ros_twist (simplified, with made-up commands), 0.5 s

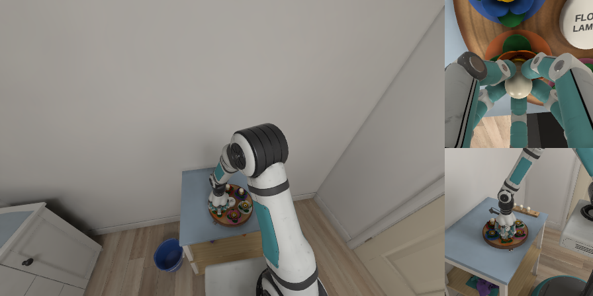R 470 139 72, 0 0 -100, -85 -52 0, 23, tips 0 -19 146, 17 -6 146, 11 16 146, -12 17 146, -19 -6 146. Base. Camera 28 177 873, 77 -10 -63, -13 -99 0

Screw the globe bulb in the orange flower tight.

twist: {linear: {x: 0.000, y: 0.001, z: 0.000}, angular: {x: 0.00, y: 0.00, z: 0.09}}
gripper: {position: 0.025}
thumb: {thumb_x: 0.000, thumb_y: -0.017, thumb_z: 0.007}
index: {index_x: 0.022, index_y: -0.009, index_z: 0.012}
middle: {middle_x: 0.016, middle_y: 0.021, middle_z: 0.012}
ring: {ring_x: -0.014, ring_y: 0.020, ring_z: 0.011}
little: {little_x: -0.025, little_y: -0.009, little_z: 0.012}
cmd_vel: {linear: {x: 0.000, y: 0.000}, angular: {z: 0.000}}
